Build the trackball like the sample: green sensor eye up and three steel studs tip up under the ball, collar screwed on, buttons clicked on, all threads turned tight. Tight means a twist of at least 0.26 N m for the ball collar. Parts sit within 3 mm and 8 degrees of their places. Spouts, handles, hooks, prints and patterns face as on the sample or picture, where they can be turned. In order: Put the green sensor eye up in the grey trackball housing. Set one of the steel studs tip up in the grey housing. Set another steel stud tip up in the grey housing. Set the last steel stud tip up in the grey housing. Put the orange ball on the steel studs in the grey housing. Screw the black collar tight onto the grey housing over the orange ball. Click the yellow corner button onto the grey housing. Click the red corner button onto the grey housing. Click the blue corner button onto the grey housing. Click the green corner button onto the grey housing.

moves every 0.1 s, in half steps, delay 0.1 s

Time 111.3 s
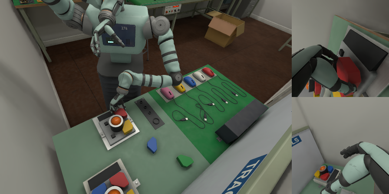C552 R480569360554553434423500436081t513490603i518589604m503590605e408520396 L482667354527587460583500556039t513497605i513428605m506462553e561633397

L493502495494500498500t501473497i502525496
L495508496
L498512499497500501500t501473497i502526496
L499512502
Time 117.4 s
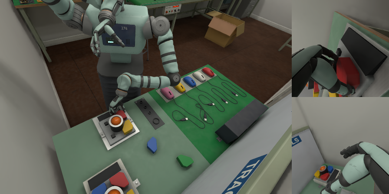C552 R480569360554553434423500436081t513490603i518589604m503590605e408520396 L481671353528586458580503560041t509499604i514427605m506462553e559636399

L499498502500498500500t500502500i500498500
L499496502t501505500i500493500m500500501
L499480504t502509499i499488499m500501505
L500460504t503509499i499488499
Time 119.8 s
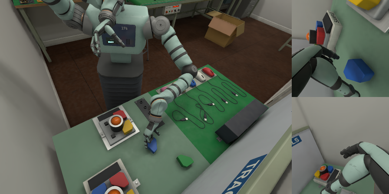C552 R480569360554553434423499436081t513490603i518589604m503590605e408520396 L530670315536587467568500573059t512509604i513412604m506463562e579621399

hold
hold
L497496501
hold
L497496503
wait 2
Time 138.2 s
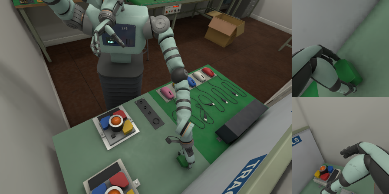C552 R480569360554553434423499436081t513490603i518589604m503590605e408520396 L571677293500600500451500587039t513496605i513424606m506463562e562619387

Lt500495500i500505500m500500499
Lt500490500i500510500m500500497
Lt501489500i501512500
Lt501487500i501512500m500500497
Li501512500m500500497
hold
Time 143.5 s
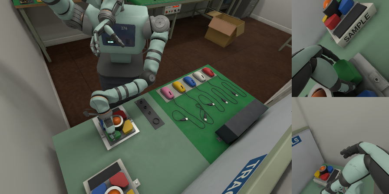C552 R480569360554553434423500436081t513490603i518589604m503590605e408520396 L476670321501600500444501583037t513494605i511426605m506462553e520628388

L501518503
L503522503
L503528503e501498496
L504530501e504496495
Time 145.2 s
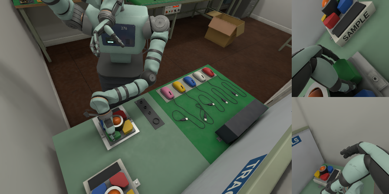C552 R480569359554553434423500436081t513490603i518589604m503590605e408520396 L475671321502600500443501583037t514494605i512425605m506462552e521627387

Lt499487499i501513500
L501496503t500490499i501510500
Lt500497500i500503500
L501498503500498500500t500501500i500499500
Lt500501500i500499500
Lt500501500i500498500
L501498503500498500500t500502500i500498500
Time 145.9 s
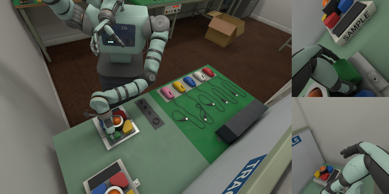C552 R480569360554553434423500436081t513490603i518589604m503590605e408520396 L475671321502600500443501582040t514496604i512423605m506462552e520627387

L501494503t500506500i500496500m500500502
L501478503t499505500i500498500m500501505e505492493
L501460503t499503500m500501507
L504442501m500501506
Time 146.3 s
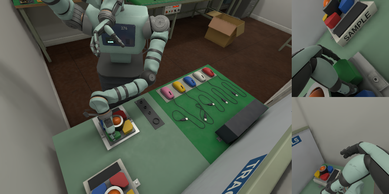C552 R480569360554553434423500436081t513490603i518589604m503590605e408520396 L476668321502600499442501581047t514501604i512420605m506463556e521626386

L512428503497500501500m499500505
L536430506491500507500
L565440509483500515500m500500502e576526509
L591464510477498519500e605532518
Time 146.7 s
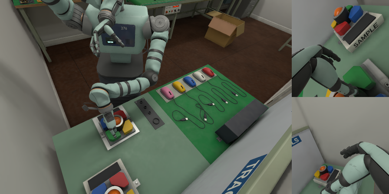C552 R479569360554553434423500436081t513490603i518589604m503590605e408520396 L481654321497600495442503581047t513501604i512421605m505463562e530629387

L604486509475498520500e619532530
L608498511475498520500e626526542
L605500512475500520500e624514550
L596500513477500519500e614506554
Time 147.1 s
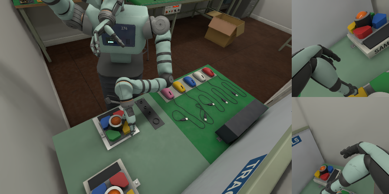C552 R480569360554553434423500436081t513490603i518589604m503590605e408520396 L503651322482595476440509580047t513501604i512421605m505464562e557634396

L586498511478500517500e599498555
L566498507482500512500e572494546
L541498506489500506500e544494530
L518498503495500502500
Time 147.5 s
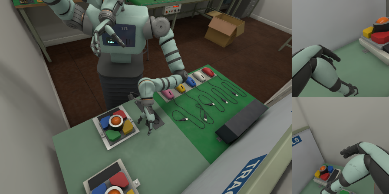C552 R480569360554553434423499436081t513490603i518589604m503590605e408520396 L519651323471588462439514578047t513501604i512421605m505464562e574634406

L504500501499500502500
L497498501
hold
hold
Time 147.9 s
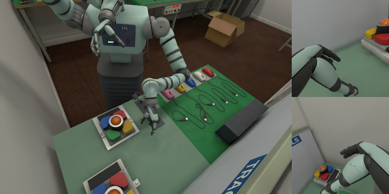C552 R480569359554553434423500436081t513490603i518589604m503590605e408520396 L521651323470587461439514578047t513501604i512421605m505464562e575634407

hold
hold
L497496501
hold
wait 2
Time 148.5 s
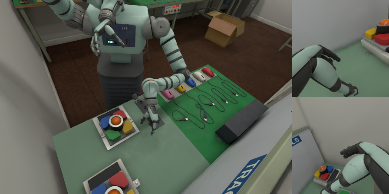C552 R480569360554553434423499436081t513490603i518589604m503590605e408520396 L521651323470587461439514578047t513501604i512421605m505464562e575634406

hold
hold
hold
hold
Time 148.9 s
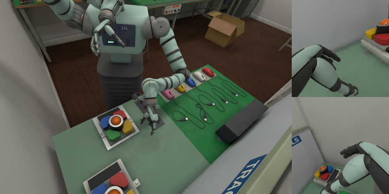C552 R480569360554553434423499436081t513490603i518589604m503590605e408520396 L521651323470587461439514578047t513501604i512421605m505464562e575634406

hold
hold
hold
hold
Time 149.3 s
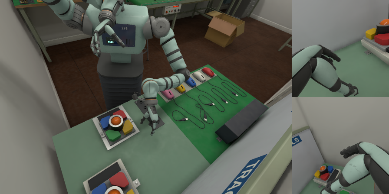C552 R480569360554553434423499436081t513490603i518589604m503590605e408520396 L521651323470587461439514578047t513501604i512421605m505464562e575634406

done
